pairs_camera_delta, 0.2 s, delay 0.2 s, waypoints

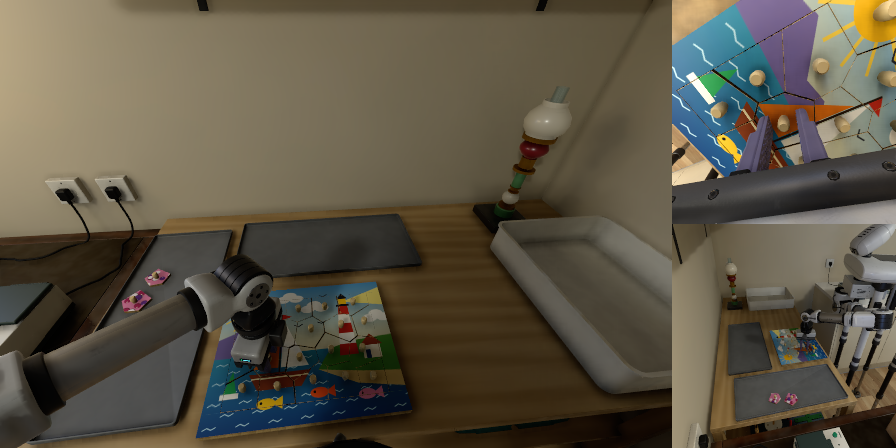R -133 260 523, 0 79 62, 12 -61 78, 27. Base. Camera 560, 0 -78 -62

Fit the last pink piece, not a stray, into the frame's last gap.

position x=+0 y=-24 z=-19 rotation rx=+0.6 ry=+0.0 rz=+0.0 grip=+40 | base forward=+0 left=+0 turn_left=+0.0
